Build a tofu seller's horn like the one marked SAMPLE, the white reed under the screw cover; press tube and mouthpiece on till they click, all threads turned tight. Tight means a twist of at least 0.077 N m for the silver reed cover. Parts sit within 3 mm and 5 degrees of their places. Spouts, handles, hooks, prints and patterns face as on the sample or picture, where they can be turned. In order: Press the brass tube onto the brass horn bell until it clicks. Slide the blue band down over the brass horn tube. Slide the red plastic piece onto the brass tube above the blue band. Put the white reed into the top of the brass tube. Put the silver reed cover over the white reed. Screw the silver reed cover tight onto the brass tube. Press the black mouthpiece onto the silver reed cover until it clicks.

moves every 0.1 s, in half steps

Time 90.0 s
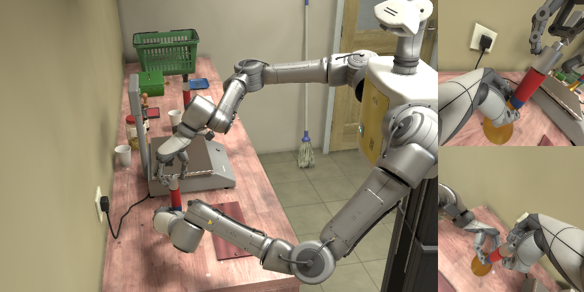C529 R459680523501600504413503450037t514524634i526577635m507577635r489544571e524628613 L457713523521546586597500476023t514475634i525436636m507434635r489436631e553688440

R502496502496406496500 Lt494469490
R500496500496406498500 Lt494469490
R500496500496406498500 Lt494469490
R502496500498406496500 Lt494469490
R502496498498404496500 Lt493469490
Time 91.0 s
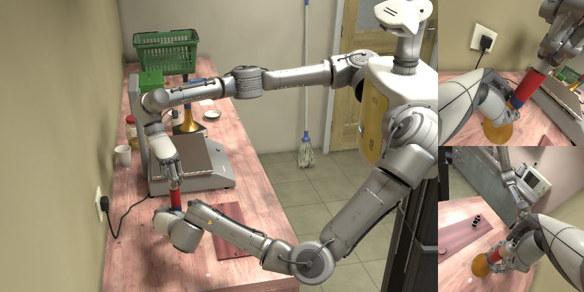C529 R457679523500600502551501414037t514524634i526577635m507577635r489544571e520624579 L457713523521546586597500476023t514475634i525436636m507434635r489436631e553688440

Lt493469490
Lt493469490
R508498506500500500500 Lt493469490
Lt493469490
Lt493469490
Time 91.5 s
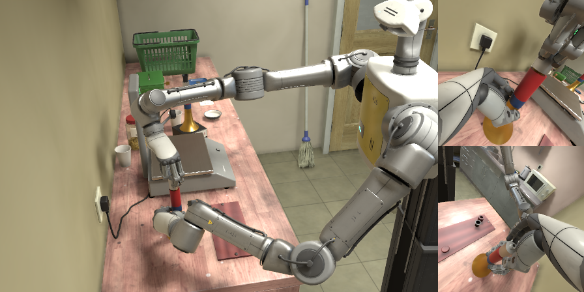C529 R458679523501600503553502415037t514524634i526577635m507577635r489544571e520623575 L457713523521546586597500476023t514475634i525436636m507434635r489436631e553688440

Rt500503500i500498500m500497500 Lt493469490
R510500502500502500500t501504500i500496500m500496500 Lt493469490
R510500502m500496500 Lt493469490
Rt501503500i500496500m500496500 Lt493469490
R508498502500502500500t500503500i500496500m500496500 Lt493469490
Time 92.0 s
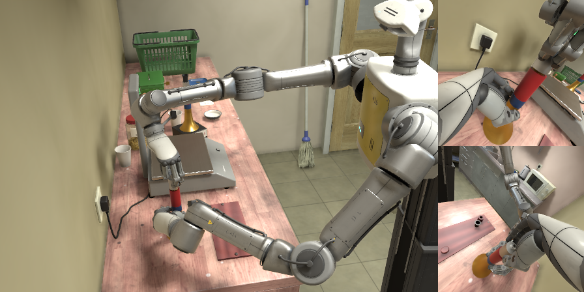C529 R458680523501600503552502415028t515528634i526573635m507573635r489544571e520623576 L457713523521546586597500476023t514475634i525436636m507434635r489436631e553688440

R508498502t500503500m500496500 Lt493469490
R506496504500516502500t500500501i500496500m500498500 Lt493469490
R506496504500542502500t500498500i500496500m500501500 Lt493469490
R506498506500566502500i500496500 Lt493469490
R506498506500584504500t500503499i500501500m500499499 Lt493469490
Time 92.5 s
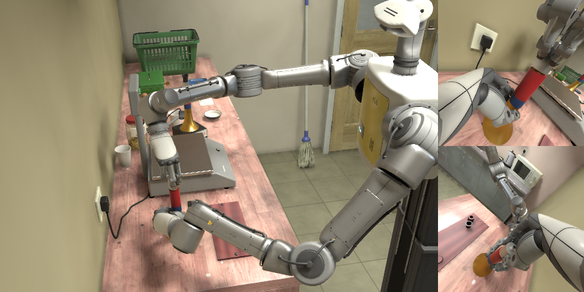C529 R458680523501600504526504403026t515528634i526568635m507572635r489544571e520627594 L457713523521546586597500476023t514475634i525436636m507434635r489436631e553688440

R506498504500594504500t501510498i499498499m500495498r500500499 Lt493469490
R504498500498596504500t502517496i499495498m500492497r500500497 Lt493469490
R504498498498596504500t502519495i499492498m500489497 Lt493469490
R504498498498596504500t501517495m499489496r500500497 Lt492469490
R504498500498596504500t501516496r500500497 Lt492469490
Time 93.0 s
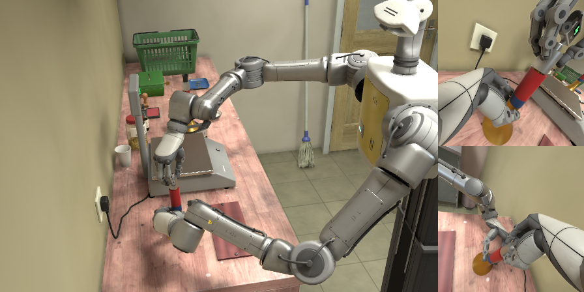C529 R458680523502600504441504419020t516532634i526567635m507572636r489544568e524626614 L457713523521546586597500476023t514475634i525436636m507434635r489436631e553688440

R504498500500596504500t501516496r500500497 Lt492469490
R502498498502596504500t501516495m500489496r500500497e493514466 Lt492469490
R502498500502596504500t501516495r500501497 Lt492469490
R502498500502596504500t501516495r500501497 Lt492469490
R502498500502596504500t501516496r500501497e486510415 Lt492469490
